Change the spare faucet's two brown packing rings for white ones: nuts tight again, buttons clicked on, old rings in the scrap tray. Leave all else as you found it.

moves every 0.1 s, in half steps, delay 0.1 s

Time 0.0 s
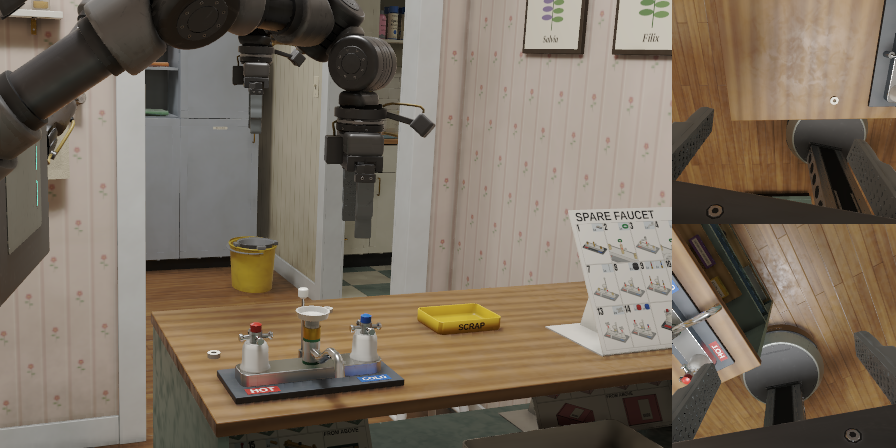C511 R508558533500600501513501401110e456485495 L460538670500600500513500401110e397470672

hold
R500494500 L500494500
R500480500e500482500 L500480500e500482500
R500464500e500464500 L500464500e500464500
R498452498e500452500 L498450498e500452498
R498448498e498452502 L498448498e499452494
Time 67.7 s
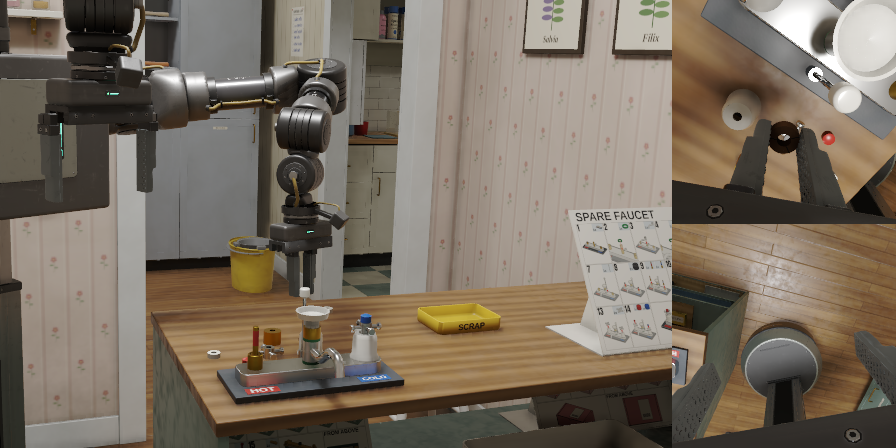C511 R433543492500600501435501424110e371470505 L489607624504600495427499431023e492515681

L574506587498480496500e467522587
L577506583498482496500e467524577
L577508583499482496500
L581508580499482496500
L580510576499482494500
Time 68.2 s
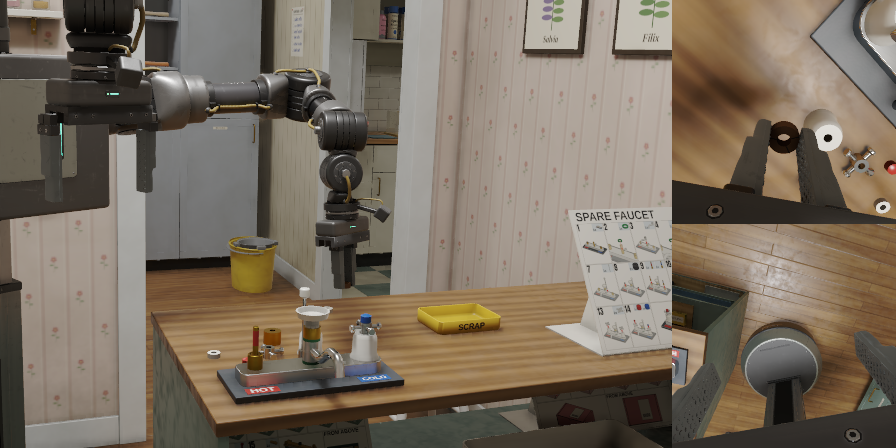C511 R433543492500600501435501424110e371470505 L509609647507600494440499420023e483521703

L582512574497482494500
L586512574497480494500
L590514571499480494500
L591518567499482494500e506502487
L592520561499482494500e517500472
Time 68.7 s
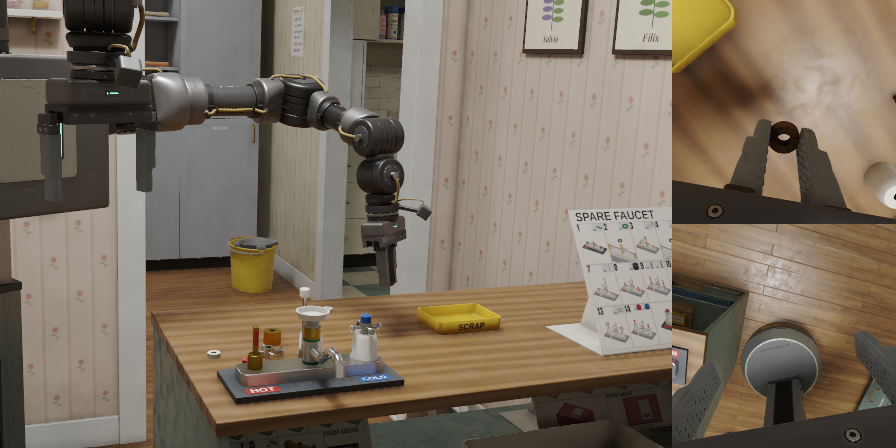C511 R433543492500600501435501424110e371470505 L531613667512599493454499411023e480524709

L596522556499482494500e525504460
L596528554499482494500e532512448
L597532546499482494500
L591536537499482494500
L573530523499482494500
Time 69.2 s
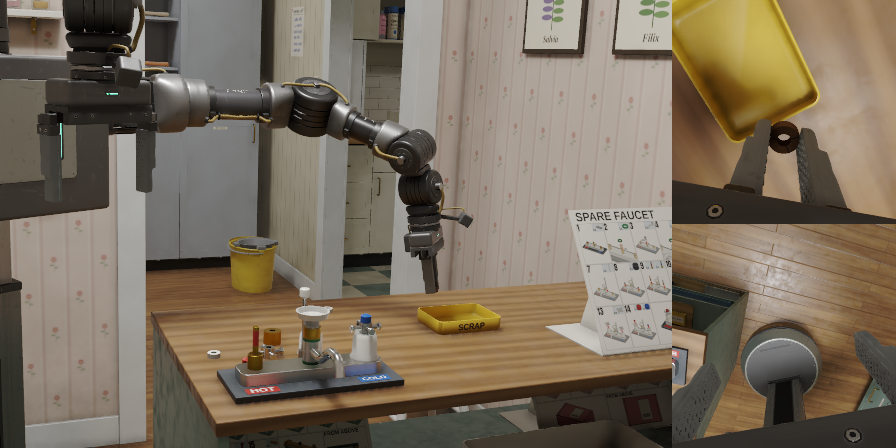C511 R433543492500600501435501424110e371470505 L553619681516599494468500405023e487526697

L552522512499482494500
L527512503
hold
hold
hold
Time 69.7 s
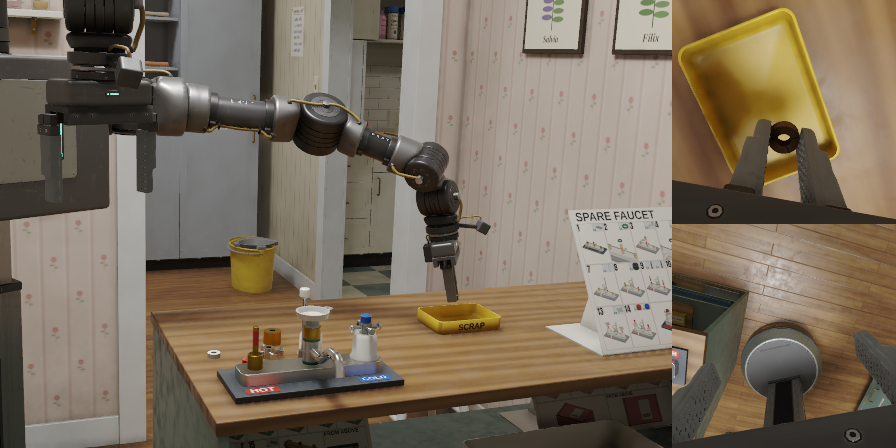C511 R433543492500600501435501424110e371470505 L565624684520598496479500402023e491534684

L502500498
hold
L494506501
L483518510
L482536514
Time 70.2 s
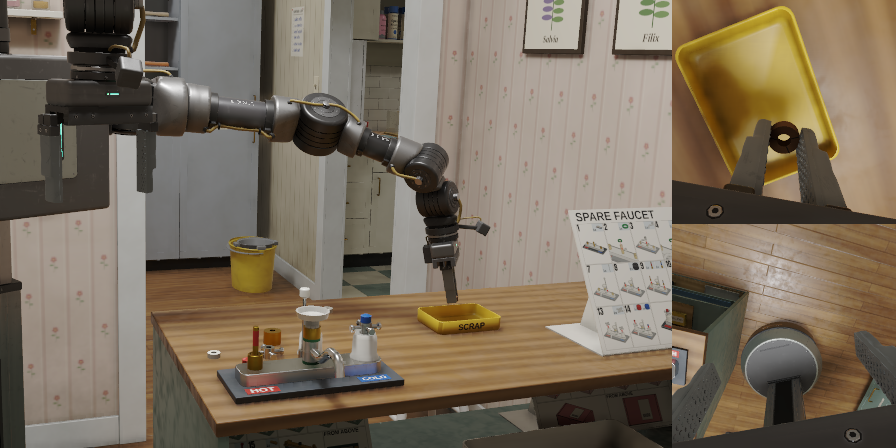C511 R433543491500600501435501424110e371470505 L564625684520598496479500402023e491534684

L489552509
L496554502
L500542498
L500526498
L500512498
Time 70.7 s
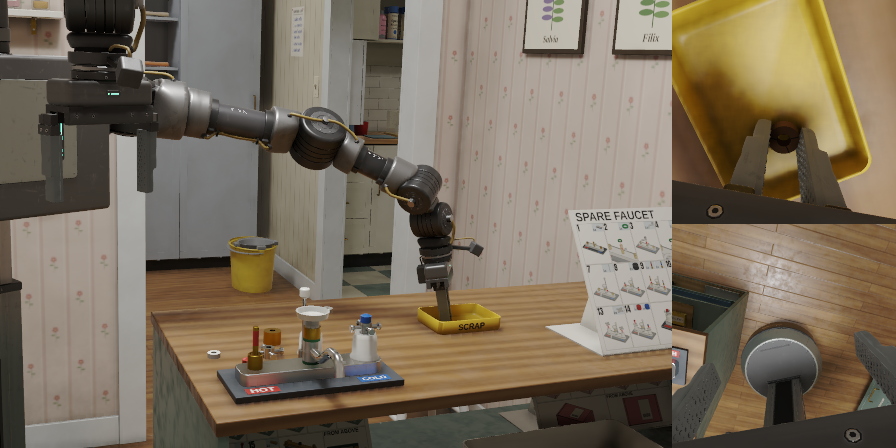C511 R434543492500600501435501424110e371470505 L562637686520598496479500402023e490541684

L500502500500498500515
hold
hold
hold
hold
